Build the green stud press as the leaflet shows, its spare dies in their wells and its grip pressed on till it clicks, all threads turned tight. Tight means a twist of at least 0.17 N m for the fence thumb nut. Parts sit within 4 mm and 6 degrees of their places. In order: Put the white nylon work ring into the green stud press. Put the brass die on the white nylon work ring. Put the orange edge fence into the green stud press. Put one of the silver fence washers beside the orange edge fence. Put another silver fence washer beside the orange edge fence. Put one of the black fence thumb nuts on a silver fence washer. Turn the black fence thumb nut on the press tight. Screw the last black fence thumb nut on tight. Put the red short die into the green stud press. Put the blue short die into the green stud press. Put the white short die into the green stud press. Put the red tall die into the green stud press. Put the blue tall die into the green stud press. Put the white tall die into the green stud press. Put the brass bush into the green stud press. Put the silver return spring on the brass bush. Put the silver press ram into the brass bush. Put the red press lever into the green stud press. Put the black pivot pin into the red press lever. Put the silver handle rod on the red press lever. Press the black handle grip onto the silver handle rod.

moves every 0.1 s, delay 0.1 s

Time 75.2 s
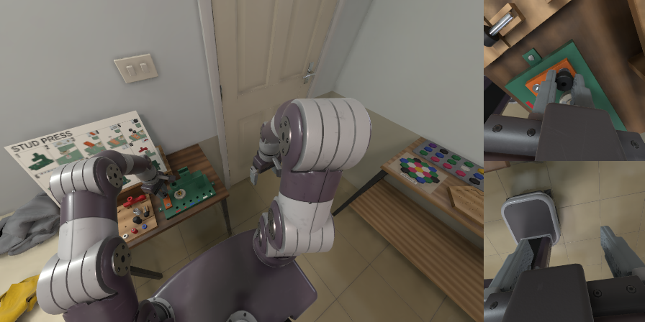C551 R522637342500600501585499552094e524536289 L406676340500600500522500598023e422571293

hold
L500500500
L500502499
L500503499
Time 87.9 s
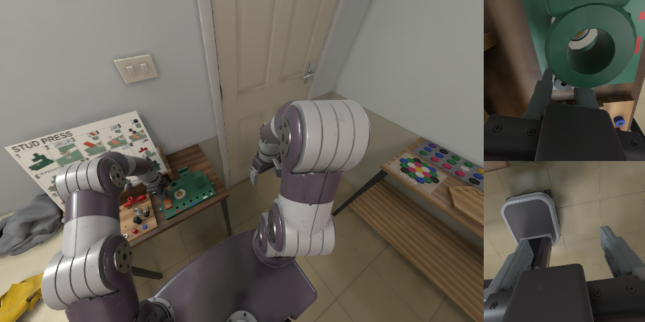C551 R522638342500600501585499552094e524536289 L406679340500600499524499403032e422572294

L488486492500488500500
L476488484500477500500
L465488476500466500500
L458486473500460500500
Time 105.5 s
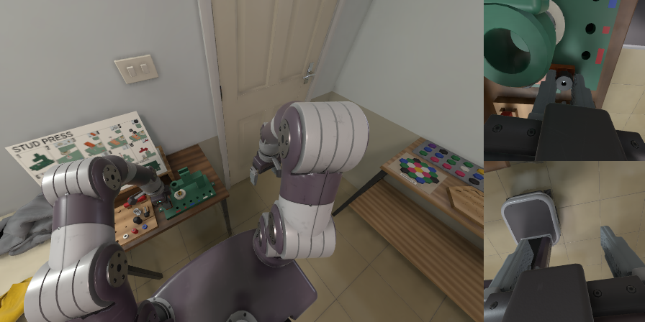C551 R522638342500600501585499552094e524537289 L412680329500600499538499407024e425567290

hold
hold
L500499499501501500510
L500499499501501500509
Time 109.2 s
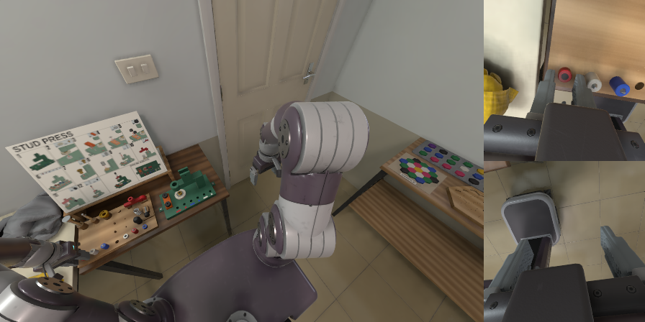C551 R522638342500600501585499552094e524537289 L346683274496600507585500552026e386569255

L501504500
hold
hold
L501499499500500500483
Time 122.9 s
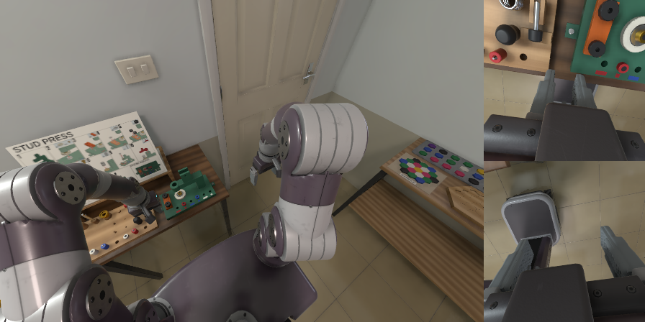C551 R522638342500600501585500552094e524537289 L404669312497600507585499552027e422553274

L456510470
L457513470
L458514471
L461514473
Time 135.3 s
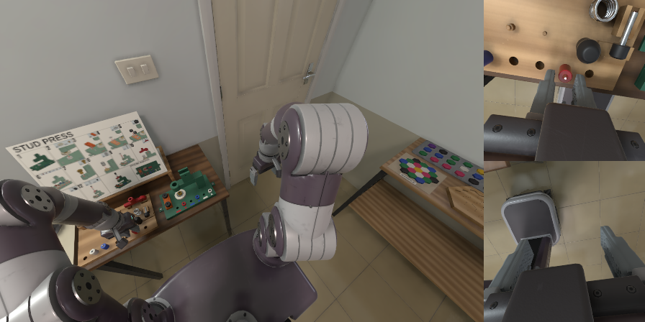C551 R522638342500600501585499552094e524537289 L386681299495600507585500552027e409561271

L501504499
hold
L500500500
L500499500500500500483
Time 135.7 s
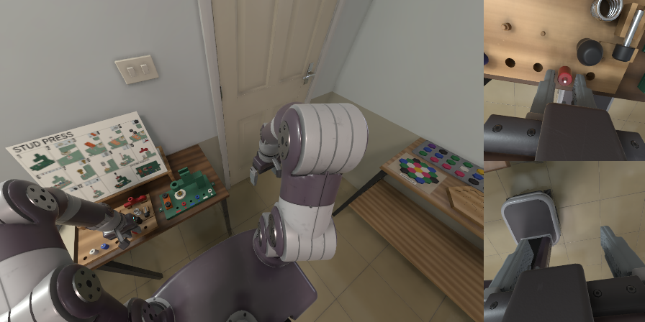C551 R522638342500600501585499552094e524537289 L386682299495600507585500552027e408562272

hold
hold
hold
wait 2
L500491499
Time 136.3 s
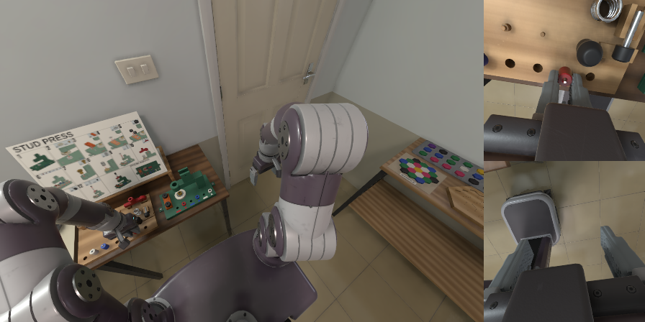C551 R522638342500600501585499552094e524537289 L386682299495600507585500552018e408562272

L502484501
L513486508
L526492517
L537495525
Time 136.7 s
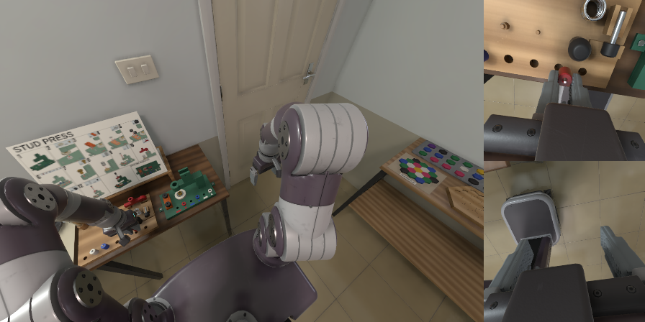C551 R522638342500600501585499552094e524537289 L389678301495600507585501552018e411559271

L542495530
L545495533501500499500
L546495533
L545495531
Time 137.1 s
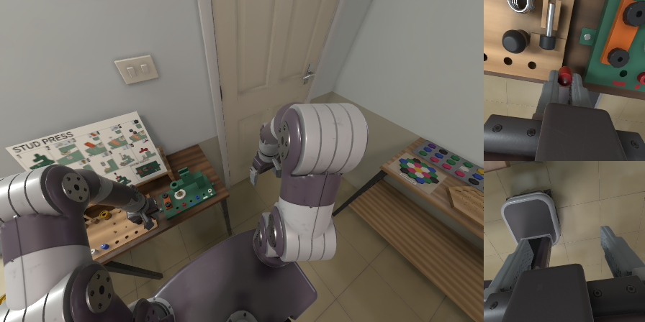C551 R522638342500600501585499552094e524537288 L408676315495600506585501552018e424558279

L542496529
L533502522
L522507515
L511507507
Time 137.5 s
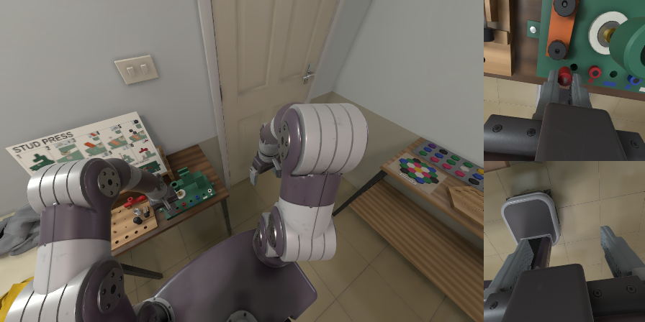C551 R522638342500600501585499552094e524537288 L422677325495600507585501552018e432561284

hold
hold
hold
L500500499
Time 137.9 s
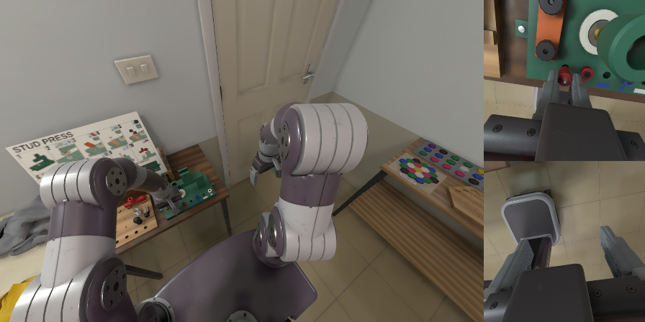C551 R522638342500600501585499552094e524537289 L423678326495600507585500552018e433562285

L501502500
L501504500
L501505499
L500505499
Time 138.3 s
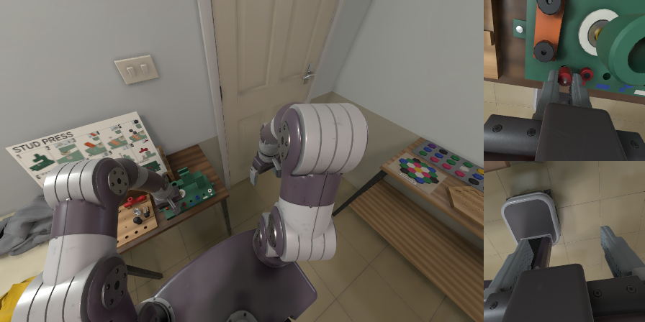C551 R522638342500600501585499552094e524537288 L423679326495600507585500552018e433563286

L500504499
L500504499
L500504499
L500503499
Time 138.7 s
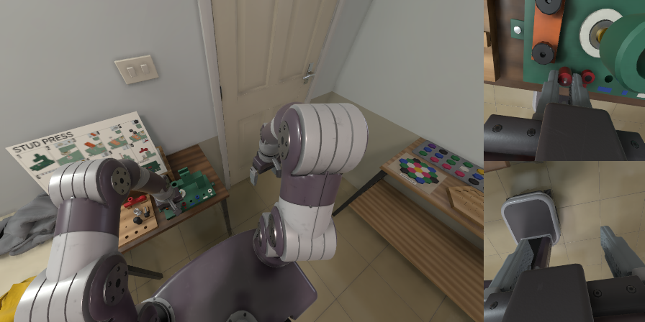C551 R522638342500600501585499552094e524537289 L423682326495600507585500552018e433564287

L500501499
hold
hold
L500500499500500500510
L500500499500500500506
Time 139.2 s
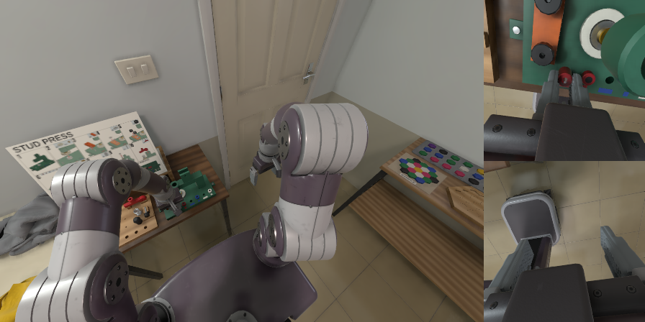C551 R522638342500600501585499552094e524537289 L423682326495600507585500552019e433565287

hold
hold
L500495499
L500489499
L497482496
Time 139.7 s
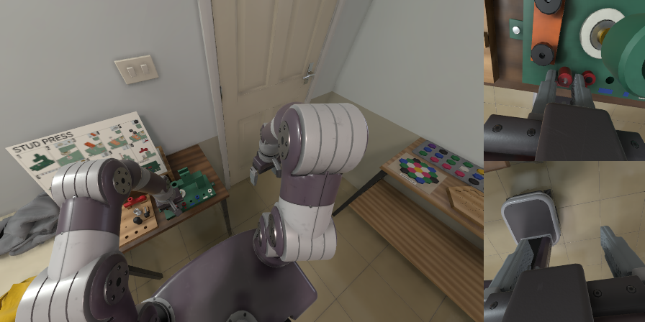C551 R522638342500600501585499552094e524537288 L423681326495600507585500552024e433563286

L490478492
L478481485
L466490476
L458497471
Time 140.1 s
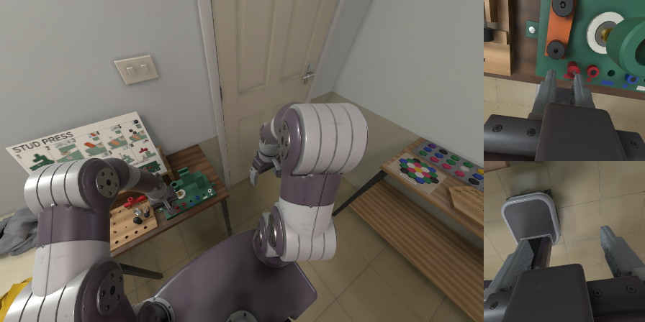C551 R522638342500600500585500552094e524537289 L417674322496600507585500552024e428558280

L455500469
L454500468500500501503
L454500468
L455499468
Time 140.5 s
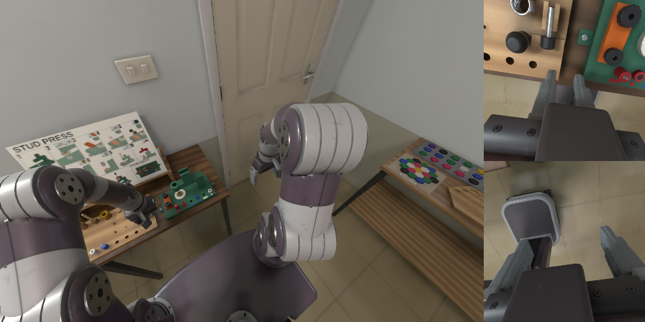C551 R522638342500600500585500552094e524537289 L399673309496600508585499552027e418556273

L455499468
L454499468
L454500468
L455500469
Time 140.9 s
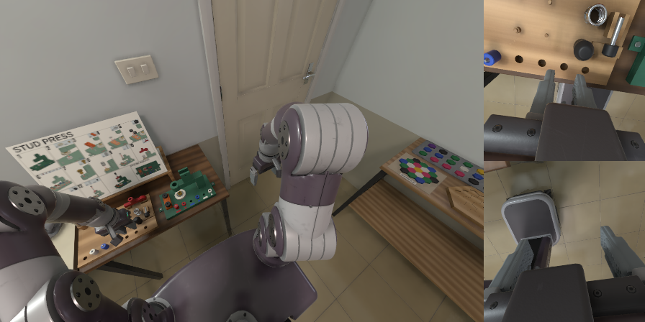C551 R522638342500600501585500552094e524537289 L380673297496600508585499552027e407557265

L457500470
L464503474
L474508481
L485509489
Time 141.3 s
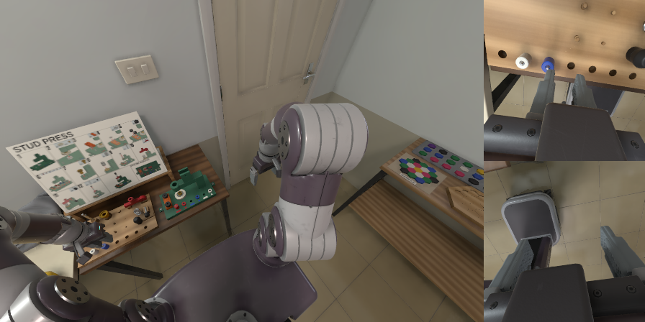C551 R522638342500600501585499552094e524537289 L364674286496600508585499552027e399560260

hold
L499501499
L501499500499500500500
hold
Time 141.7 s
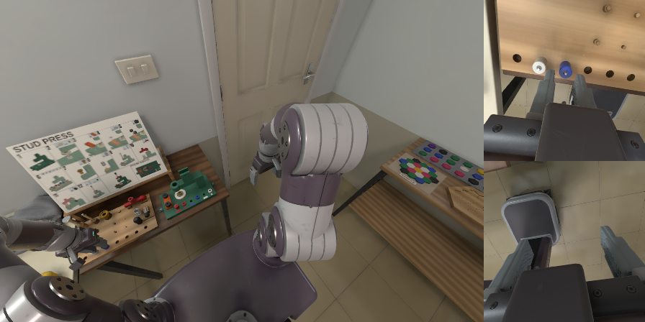C551 R522638342500600501585499552094e524537289 L362676284496600508585500552027e397561259

hold
hold
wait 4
L502505499
L502510499
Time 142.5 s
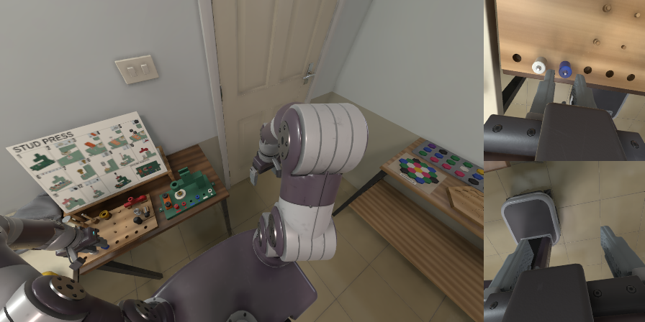C551 R522638342500600501585499552094e524537289 L362676284496600507585500552027e397562260

L502511500
L501509500
L501508499
L500506499
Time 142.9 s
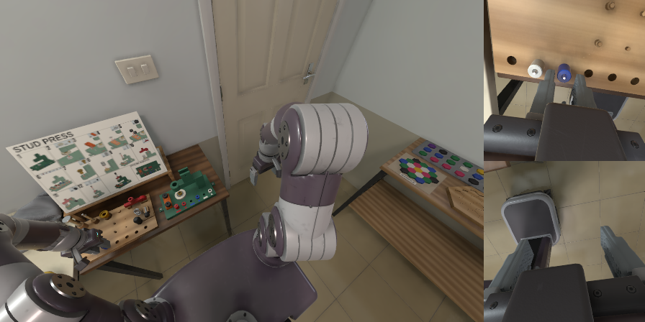C551 R522638342500600501585499552094e524537289 L362681284496600507585500552027e395565261

hold
hold
L501499500501500500483
hold
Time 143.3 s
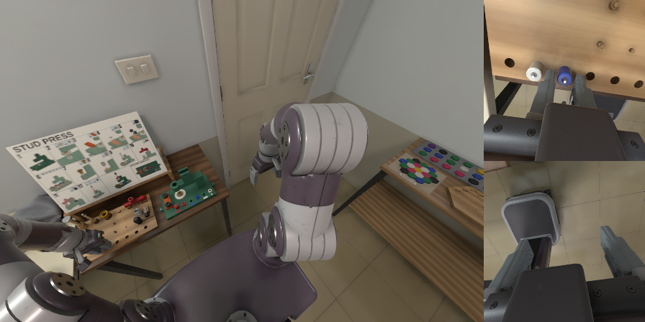C551 R522638342500600501585499552094e524537289 L362683284496600507585500552027e395565261

hold
hold
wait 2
L500490499
L503483501
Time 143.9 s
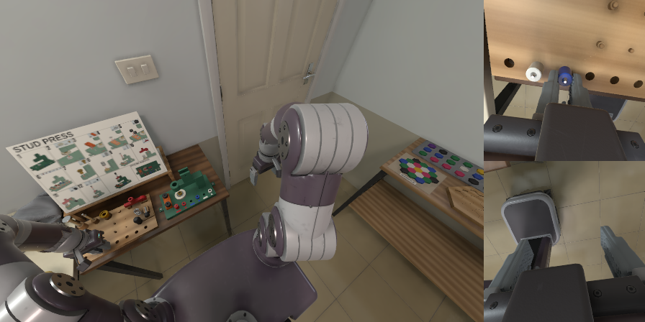C551 R522638342500600501585499552094e524537289 L362682284496600508585499552018e395564261

L514481508
L527484516
L537484524
L544483529
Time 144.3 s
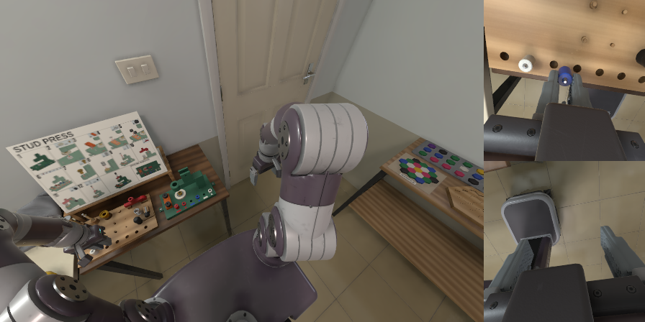C551 R522638342501600501585499552094e524537289 L369675289495600507585500552018e403558263

L547482530
L548483530
L548485531
L548488532
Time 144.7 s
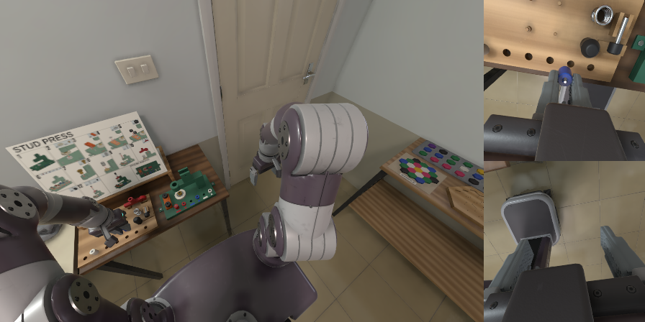C551 R522638342501600501585499552094e524537289 L388668301495600507585501552018e416553267

L549492532
L550496532
L550500532
L549503532
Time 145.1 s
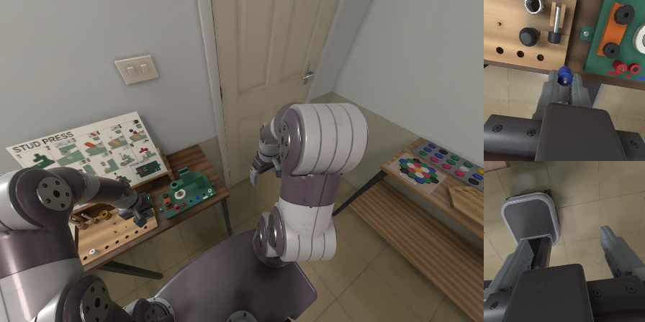C551 R522638342500600501585499552094e524537289 L408666315495600507585501552018e428553274

L549506532
L549508531
L547511530
L543514528
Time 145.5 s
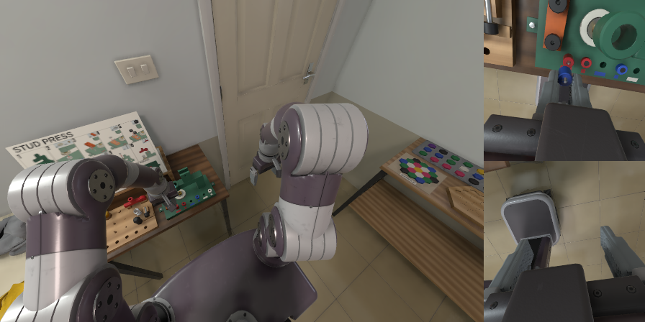C551 R522638342500600501585499552094e524537288 L427669328495600507585501552018e438558283

L530520519
L516524509
L505517503
L501506500501500499500
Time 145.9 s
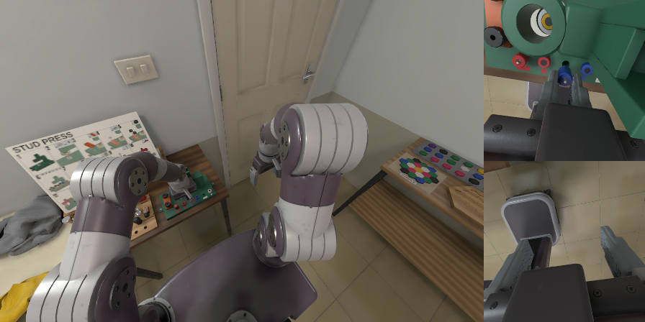C551 R522638342500600501585499552094e524537288 L438677334495600507585501552018e442565289

hold
hold
hold
hold
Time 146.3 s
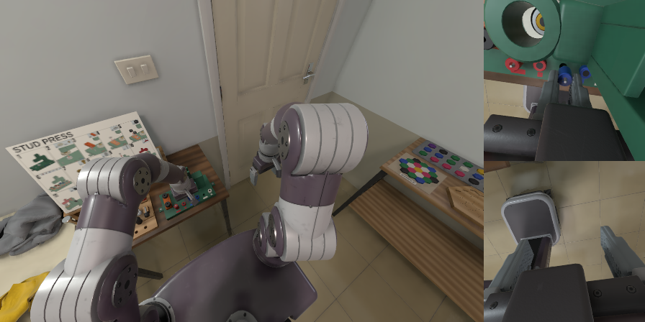C551 R522638342500600501585499552094e524537288 L438678335496600508585499552018e442565289

L499499499
L498499499
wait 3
L500500499
L499502499
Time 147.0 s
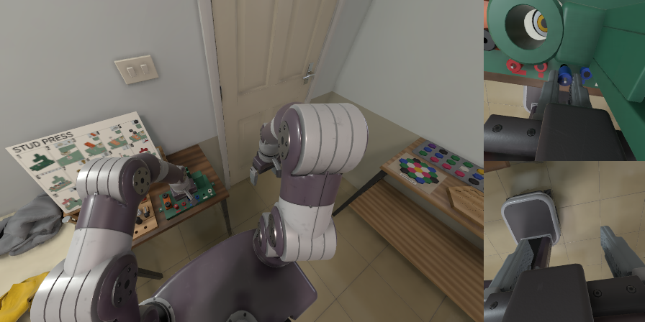C551 R522638342500600501585499552094e524537288 L438678335496600507585499552018e441565289

L498504499
L499504499
L500504499
L500504499
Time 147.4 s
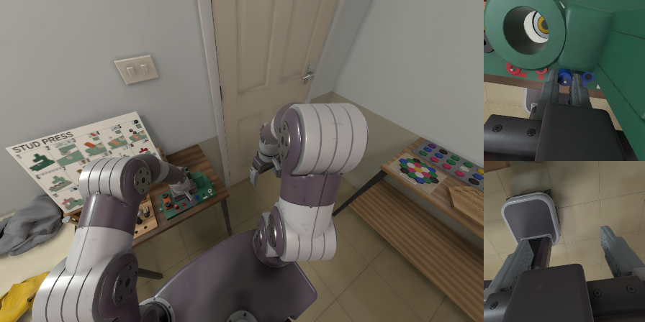C551 R522638342500600501585499552094e524537288 L437680335496600507585500552018e441566290

L499505499
L499504499
L499503499
hold
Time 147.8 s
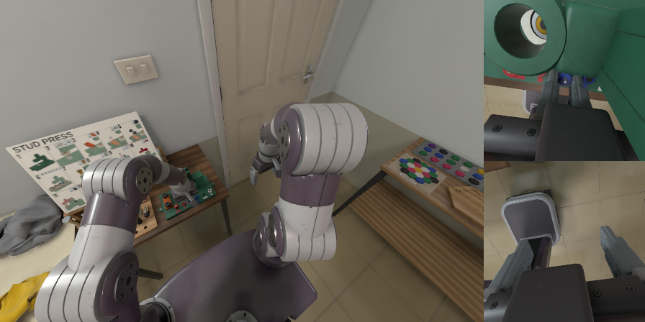C551 R522638342500600501585499552094e524537288 L437682335496600508585499552018e441567291

hold
hold
L500499499500500501510
L500499499500500501506
hold
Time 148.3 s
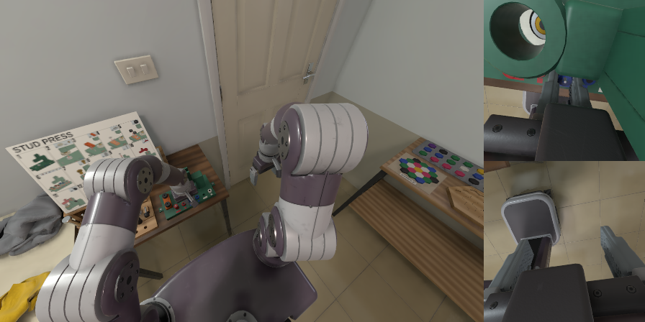C551 R522638342500600501585499552094e524537288 L437682335496600507585500552028e441567291

hold
L499496499
L499490499
L496483496
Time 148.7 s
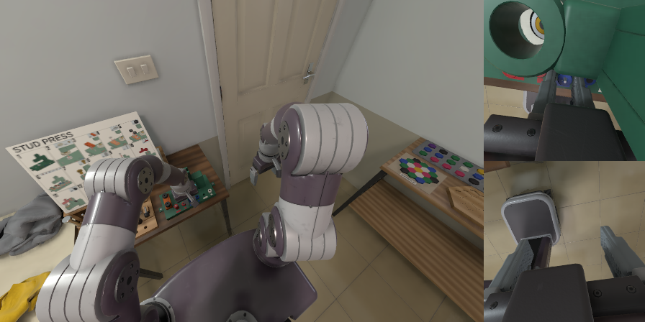C551 R522638342500600501585499552094e524537288 L437681335495600507585500552024e441566290

L489478492
L477481484
L464490475
L456497470
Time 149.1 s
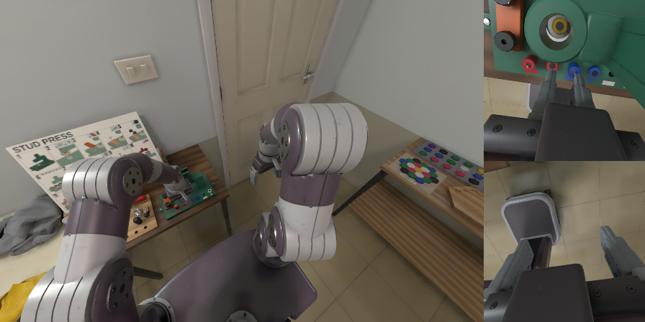C551 R522638342500600500585500552094e524537289 L430674330496600508585500552024e436560284

L453499468
L453499468
L453500468
L453500468
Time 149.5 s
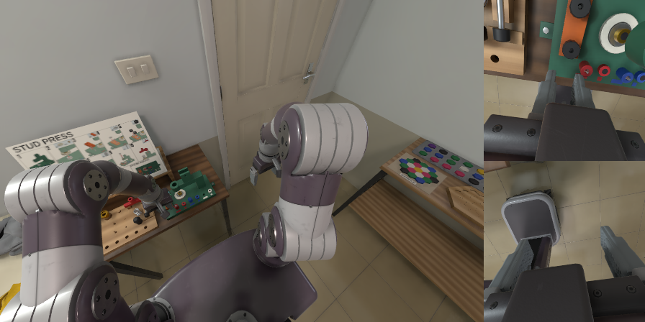C551 R522638342500600500585500552094e524537289 L412673318496600508585499552024e425557277

L453500468
L453499468499499501503
L453499468
L452499468
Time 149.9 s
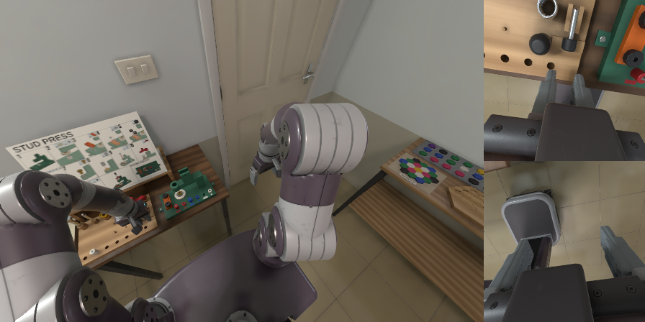C551 R522638342500600501585500552094e524537289 L395673307496600508585499552027e417556272

L452500468
L453500467
L453499468
L453499468
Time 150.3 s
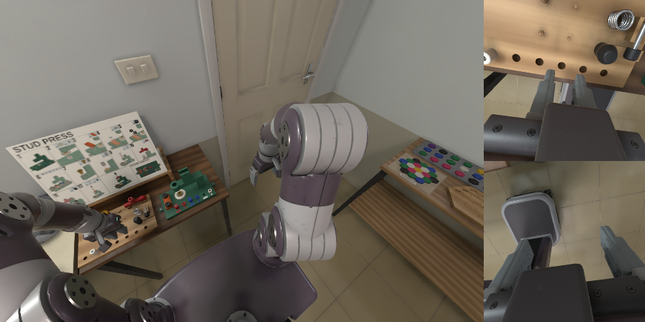C551 R522638342500600501585500552094e524537289 L373673292497600508585499553027e403558262

L454499469
L462503474
L473509481
L484510489
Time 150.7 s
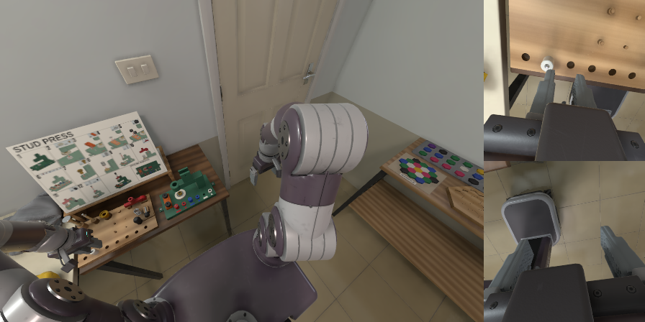C551 R522638342500600501585499552094e524537289 L357674281497600508585499553027e395562256

hold
hold
hold
hold
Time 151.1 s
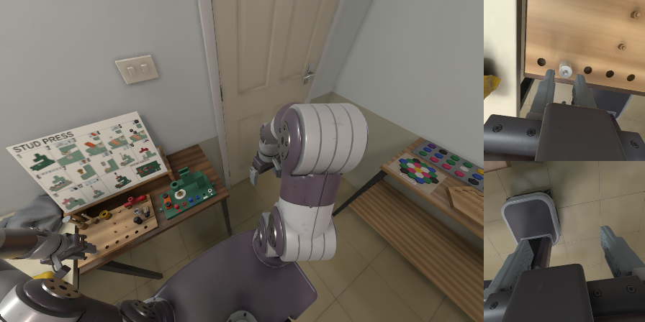C551 R522638342500600501585499552094e524537289 L354676279496600507585499553027e393563256

hold
hold
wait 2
L501505500
L501510500
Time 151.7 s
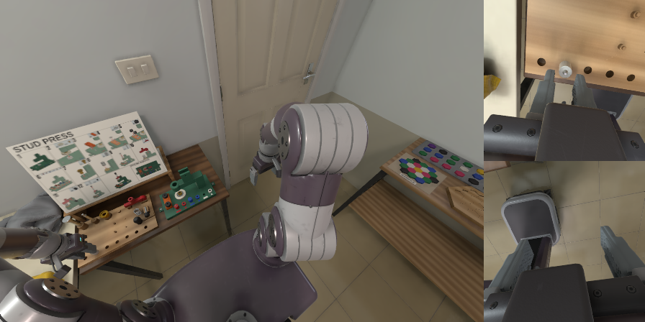C551 R522638342500600501585499552094e524537289 L354677279496600507585500553027e393564256

L501511500
L501509499
L501507499
L501505499
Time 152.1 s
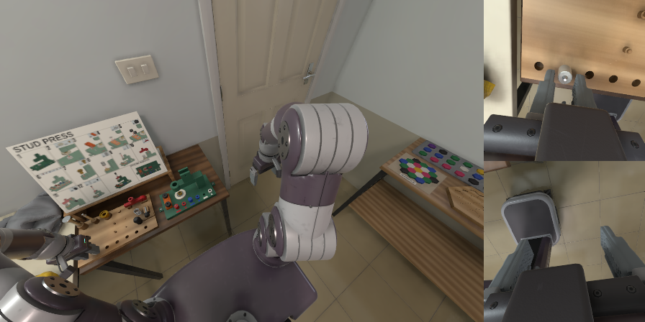C551 R522638342500600501585499552094e524537289 L354682279496600507585500553027e391566257

hold
hold
L501499500500500500483
hold
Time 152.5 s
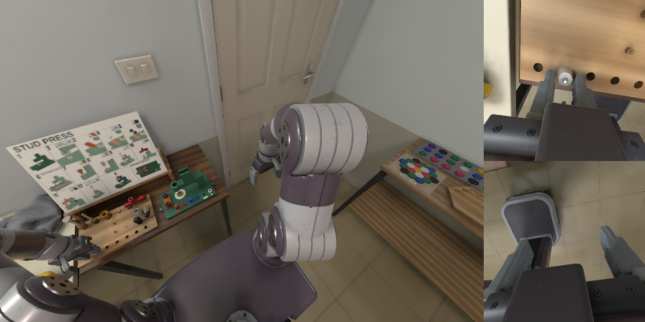C551 R522638342500600501585499552094e524537289 L354682279496600507585500553022e391567257

hold
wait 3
L500491499
L503484501
L514482508
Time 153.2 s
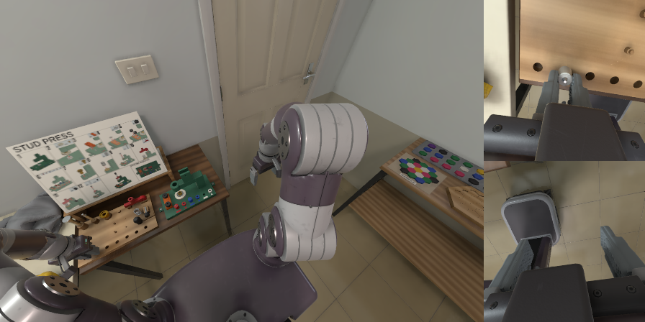C551 R522638342500600501585499552094e525537289 L354680279496600507585500553018e392565257

L527486517
L539486525
L546485529
L548485531
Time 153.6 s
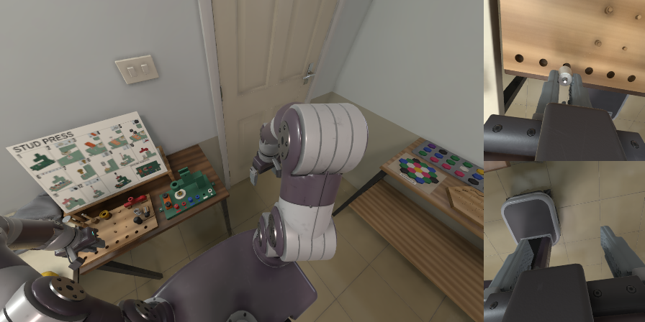C551 R522638342501600501585499552094e524537289 L366674287495600507585501553018e402558262

L548485531
L549486531
L550487532
L550489532
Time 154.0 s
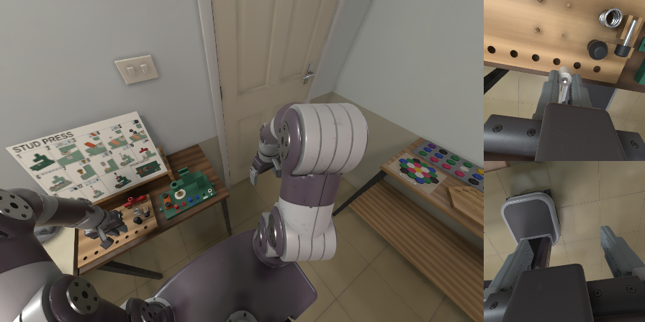C551 R522638342501600501585499552094e524537289 L383669298495600507585501553018e412554266

L550491532
L550494532
L550496532
L550499532
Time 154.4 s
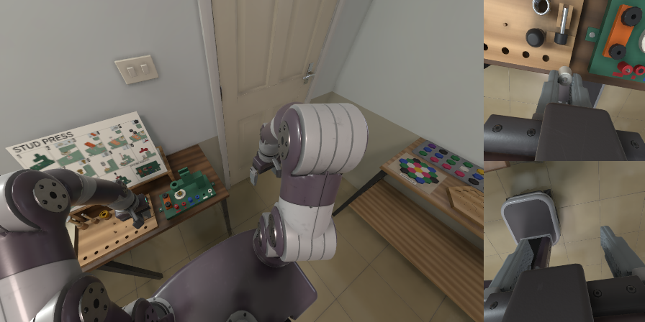C551 R522638342500600501585499552094e524537289 L406666313495600506585501553018e427552273

L550501532
L550503532
L550505532
L550506532
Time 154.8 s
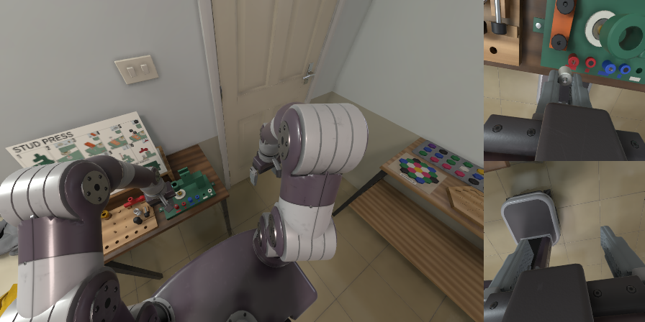C551 R522638342500600501585499552094e524537289 L426667327495600506585501553018e437556281

L550507532
L548508531
L544512528501501499500
L531518519
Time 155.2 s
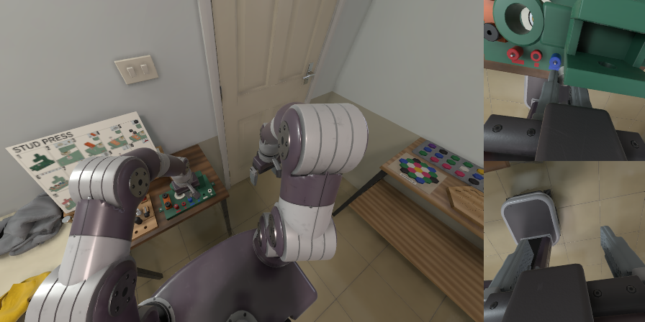C551 R522638342500600501585499552094e524537288 L445670340495600506585501553018e447564289

L516523509
L505516503
L501506500
hold
